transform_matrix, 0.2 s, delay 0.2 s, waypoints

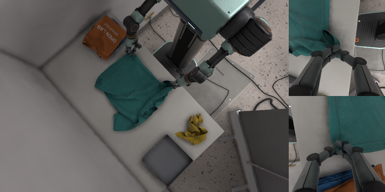R 272 -177 44, 28 27 -92, 96 1 30, 0, tips 0 -8 146, 12 3 148, -12 3 146. L 211 151 50, 34 -26 -90, -93 0 -36, 0, tips 0 7 145, 12 0 146, -12 -6 147. Base. Camera 496 179 1322, -7 -7 -99, -74 67 0
right matrix: -0.086 0.955 0.283 0.272 0.962 0.006 0.272 -0.177 0.258 0.295 -0.920 0.044; gripper: 0.000; thumb: 0.000 -0.008 0.146; index: 0.012 0.003 0.148; middle: -0.012 0.003 0.146
left matrix: -0.088 -0.935 0.345 0.211 -0.967 -0.003 -0.255 0.151 0.240 -0.356 -0.903 0.050; gripper: 0.000; thumb: 0.000 0.007 0.145; index: 0.012 0.000 0.146; middle: -0.012 -0.006 0.147
base: 0.000 0.000 0.000

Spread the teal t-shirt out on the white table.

right matrix: -0.089 0.952 0.293 0.269 0.962 0.005 0.274 -0.177 0.259 0.306 -0.916 0.042; gripper: 0.001; thumb: 0.000 0.008 0.137; index: 0.012 -0.011 0.141; middle: -0.012 -0.006 0.142
left matrix: -0.098 -0.917 0.388 0.200 -0.971 0.002 -0.241 0.150 0.220 -0.400 -0.890 0.034; thumb: 0.000 -0.007 0.138; index: 0.012 0.010 0.141; middle: -0.012 0.006 0.142
